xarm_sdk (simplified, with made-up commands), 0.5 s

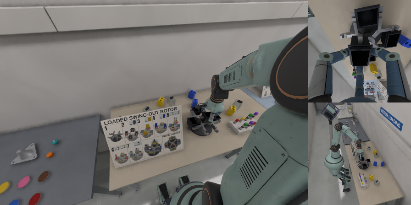R 312 -234 182, -1 -20 -98, 77 -62 12, 46, tips 0 -31 146, 28 16 146, -26 15 147. Base. Camera 50 188 683, 66 -18 -73, -27 -96 0
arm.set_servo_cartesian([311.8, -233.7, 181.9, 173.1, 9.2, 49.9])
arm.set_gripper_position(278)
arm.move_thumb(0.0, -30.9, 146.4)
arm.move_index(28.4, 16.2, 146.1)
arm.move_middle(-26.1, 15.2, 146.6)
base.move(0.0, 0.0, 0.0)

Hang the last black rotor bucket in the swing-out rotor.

arm.set_servo_cartesian([259.7, -257.9, 160.5, 173.3, 10.1, 59.6])
arm.set_gripper_position(190)
arm.move_thumb(0.0, -25.5, 144.9)
arm.move_index(22.1, 11.7, 144.1)
arm.move_middle(-20.8, 11.8, 145.0)
